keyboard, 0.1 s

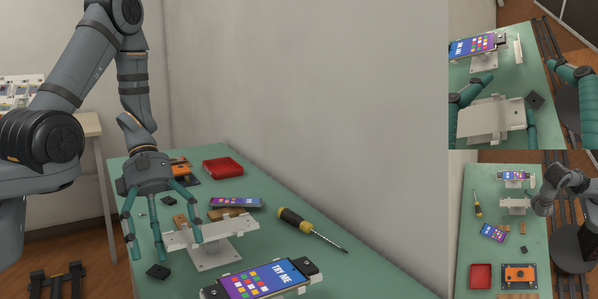R -117 394 537, 29 70 -65, -65 -35 -67, 120. Base. Camera 1307, -1 33 95, 100 2 0

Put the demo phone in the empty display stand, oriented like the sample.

> a1 r3 w3
